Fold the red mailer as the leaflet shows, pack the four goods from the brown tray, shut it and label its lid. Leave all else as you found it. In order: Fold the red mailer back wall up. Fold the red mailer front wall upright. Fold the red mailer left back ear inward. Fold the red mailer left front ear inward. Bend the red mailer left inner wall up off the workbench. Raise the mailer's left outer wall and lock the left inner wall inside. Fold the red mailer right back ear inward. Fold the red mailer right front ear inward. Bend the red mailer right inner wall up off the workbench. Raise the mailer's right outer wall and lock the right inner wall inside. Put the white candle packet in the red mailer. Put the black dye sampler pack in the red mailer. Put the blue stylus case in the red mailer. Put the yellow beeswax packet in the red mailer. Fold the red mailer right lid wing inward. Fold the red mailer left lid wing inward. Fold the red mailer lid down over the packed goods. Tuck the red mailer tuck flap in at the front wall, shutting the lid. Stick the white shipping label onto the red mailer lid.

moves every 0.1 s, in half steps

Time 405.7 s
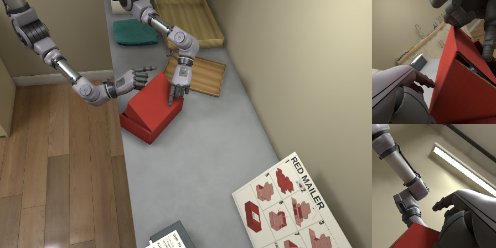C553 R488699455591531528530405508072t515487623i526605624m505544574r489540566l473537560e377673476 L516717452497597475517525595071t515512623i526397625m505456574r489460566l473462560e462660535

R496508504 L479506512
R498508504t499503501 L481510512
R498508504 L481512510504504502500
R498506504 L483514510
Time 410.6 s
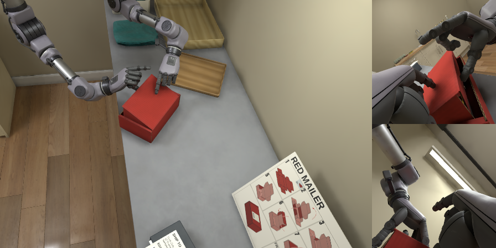C553 R483702457597523511523403505070t515489622i526605624m505544574r489540566l473537559e371675482 L501714463490596473516529594070t515512623i526398625m505456574r489460566l473462560e448670546

hold
Li499511502
hold
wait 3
R492496505498498498500 L500510504502500502500
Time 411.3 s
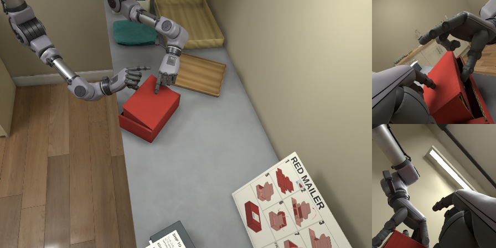C553 R483702457597523511523403505070t515489623i526605624m505544574r489540566l473537559e371675482 L501714463490596473516529594069t515512623i525400626m505456574r489460566l473462560e448670546

R481494510498496500500 L500514504500500502500
R475498510500494502500 L498516504500500502500
R472500506500494504500t498503500 L498518504
R468502503499492506500t501499500 L498516502
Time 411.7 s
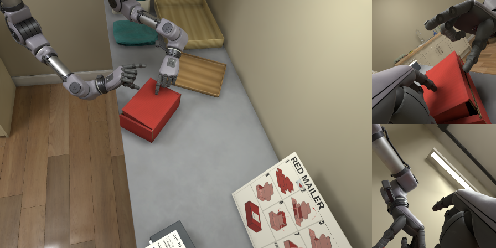C553 R479701459596525515524403506067t513492623i526605624m505544574r489540566l473537559e367676485 L501717464488595472515529594066t515512623i525406627m505456574r489460566l473462560e449670547

R464502503501490508500t502496500 L492516503
R470504501501488508500t502496500 L484518503500500500500
R476506496501490508500 L478520506
R481506492501492508500 L472516504i500501500
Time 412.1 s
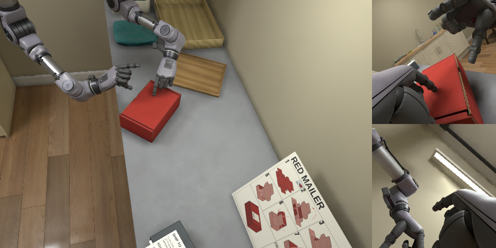C553 R472702459592531523530405508071t515488623i526605624m505544574r489540566l473537559e361677484 L498721465488595472515529594065t515512623i525408627m505456574r489460566l473462560e447671548

R483508491501492508500 L468512507
R485508491501494506500 L466506507
R489508491500496504500 L466506507i500501500
R489510489500496504500 L470506505
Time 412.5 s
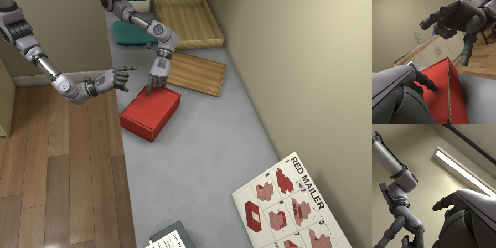C553 R469704457590535527533406509071t515488623i526605624m505544574r489540566l473537559e359677482 L491722466488595472515530594066t515512623i525406627m505456574r489460566l473462560e440673549

R489510487501494506500 L476508504
R491510489 L486510503
R495510490500496502500 L492512505
R495510488500496502500 L494514505i500503501
